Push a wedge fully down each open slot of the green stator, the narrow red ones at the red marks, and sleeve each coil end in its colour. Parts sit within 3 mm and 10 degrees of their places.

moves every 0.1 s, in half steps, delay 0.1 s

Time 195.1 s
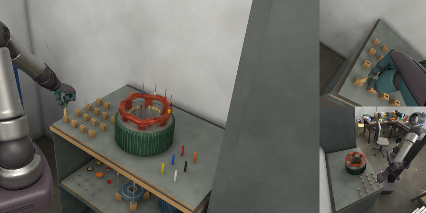C532 R411711575499600500560501580000t515539624i516553625m506544573r490540565l479539559e387599488

Rm500500497r500500497
Ri502489496m500500497r500500497l501501498
R499494498m500500497l500500498
R499474498t501510496m500500497r500500497l500500498
R505446497500496500500m500500497r500501497l500500498
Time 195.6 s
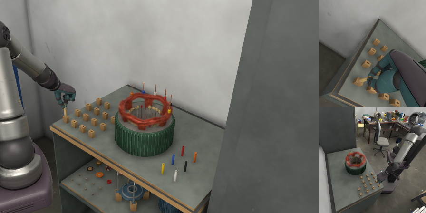C532 R411711575499600500560501580000t515540624i517553626m506544569r490540561l479540555e387599488

R530420492501484502500
R558408488503470501500m501500497r500501498l500501498
R579410485503462501500
R583420484503458501500t502510497m500500497r500501498l500501498
R583428484503458501500
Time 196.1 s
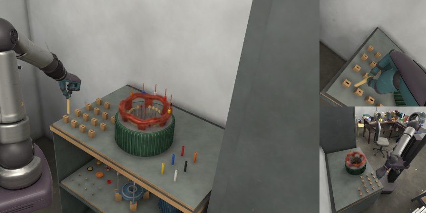C532 R419696574499600500549500587000t515540624i517553626m507544565r490541558l478541552e398594476

R585432483502460499500
R588434484503460498500m500501499r499501499l500501499
R591434482504458500500
R605430481504452500500
R621422478505446501500
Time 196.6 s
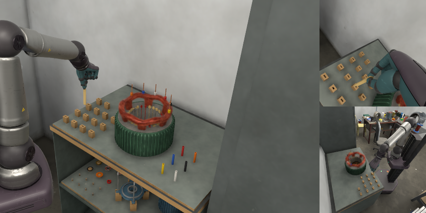C532 R438681571498600501520499598000t515540624i517553626m506545563r490542556l478542551e405593468

R637422477505442501500
R645428474505440501500
R648444472504440500500
R649466470504440500500
R643508471504440500500e625558573
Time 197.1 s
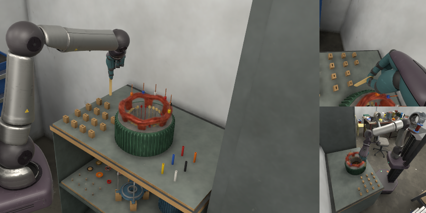C532 R470664566497600504474495596000t515540624i517553626m506545562r490542556l478542550e423598480

R626548474503442501500
R586572481503452501500t503510497r500501500
R546574487503464501500
R516558491503476501500
R504544495500482500500
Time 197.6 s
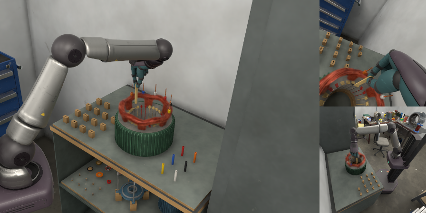C532 R491673562494600505442493581000t515540624i517553626m506545562r490543556l478542550e442608490

R501526497
hold
hold
hold
hold
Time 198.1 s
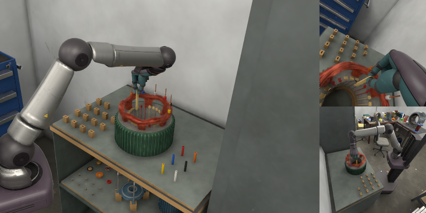C532 R492680562494600504436493576000t515540624i517553626m506545562r490543556l478542550e445611491

R494498506503496501500
R486498512504492502500
R484500516503492501500
R486504512
R492504507502498499500
R497506502
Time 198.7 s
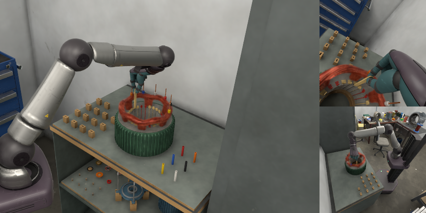C532 R490680565493600506433491574000t515540624i517553626m506545562r490543556l478542550e446612493

hold
hold
hold
R497498495
R499500494
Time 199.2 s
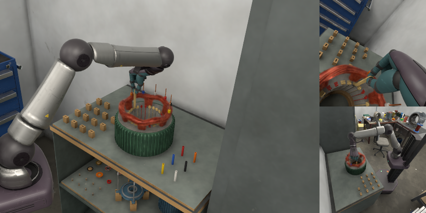C532 R489681565493600506433491573000t515540624i517553626m506545562r490543556l478542550e446612493

R499504494
R500508496
R498510497
R499512498
hold
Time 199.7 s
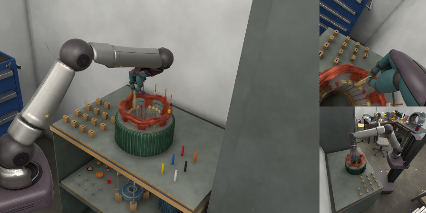C532 R489682565493600506433491573000t515540624i517553626m506545562r490543556l478542550e446612493

hold
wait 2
R500506496
R500508496t503508497i501492497
R498504497t501503499i500497499
R499496498t500499500i500501500
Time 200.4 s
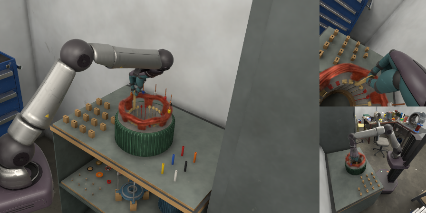C532 R489684565493600506433491573000t516540624i517553626m506545562r490543556l478542550e446612493

R499492498t500497500i500503500
R499488498t500495500i500505500
R498470497t500495500i499506500m500499505r500498504l501498504
R500452496500498500500i499504500m500499504r500499504l501497504
R506446490500488500500t499499500m500499508r500498507l500499504
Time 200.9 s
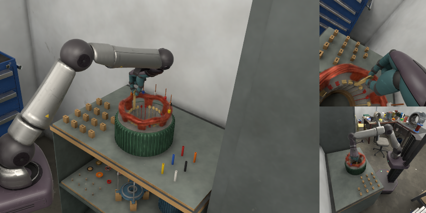C532 R489682565493600506433491573001t516535624i517558626m506545563r490542557l478542551e446612493

R511456487500480500500m500500505r500500504l500499502
R511474487500482500500r500500504l500500502
Rm500500502r500500502
Rm500500502r500500502l501500502
Rm500500502
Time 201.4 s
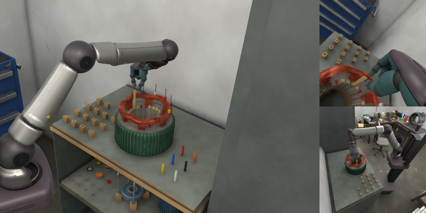C532 R491674563493600505426491566003t515534624i516560626m506544572r490541564l478539556e448613493

Rm500500502r500500502l501500502
R500500496500498500500t500502500i500498500m500500502r500499501l500500502
R506504490501488497500m500500501
R512514481502478492500t500503500i500497500
R514530476501462486500t500501500e512518516
R510542478502456483500i500499500e510520522
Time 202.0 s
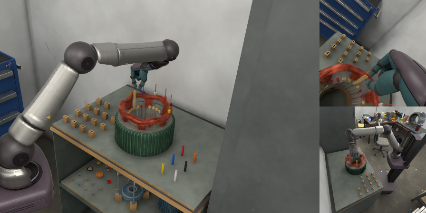C532 R492675562495600505420493560000t515536624i516557626m506544574r490540566l478539559e449615493

R505548485501460486500t500501500i500498500
R500544493501474490500i500499500
R500538496
R498534497
R498530497
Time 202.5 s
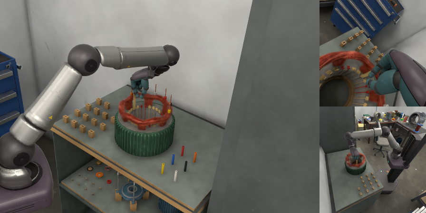C532 R494684560502600506409500541000t515537624i516556626m506544574r490540566l478539559e451618496

R498530497
R500540496500500500500
R502550496m499500502
R502558496
R501564497
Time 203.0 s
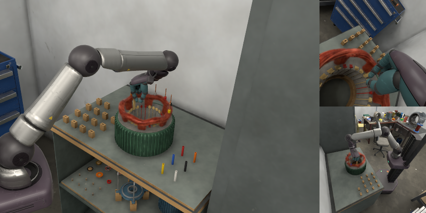C532 R493689560502600507409499540000t515537624i516556626m506544573r490540566l478539559e452619496

R500570496
R500576496m500500502
R500578496
R500576496
R500566496m500500503
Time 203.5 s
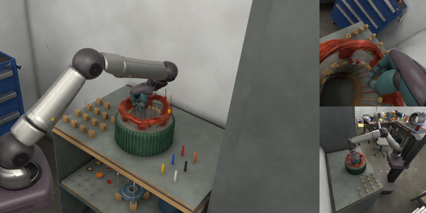C532 R494701560501600508409498541000t515537624i516556626m506544573r490540566l478539559e454621498

R499554494
R499538494
R499528494m500500502
Ri500501500
hold
